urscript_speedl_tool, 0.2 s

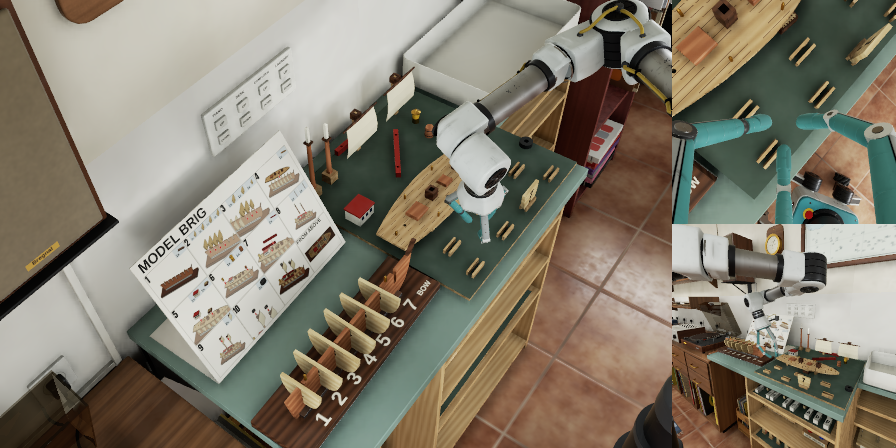R 227 1175 982, 11 93 34, 91 4 -41, 29, tips 0 -21 199, 18 11 200, -18 10 199. Base. Camera 2112, -4 76 64, 100 6 0

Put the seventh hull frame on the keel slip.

speedl(in_tool([0.191, 0.078, 0.116, -0.24, 0.23, 0.32]), a=5)
rq_move(213)
set_thumb([0.000, 0.000, 0.000])
set_index([0.000, 0.000, 0.000])
set_middle([0.000, 0.000, 0.000])
set_base([0.000, 0.000, 0.00])
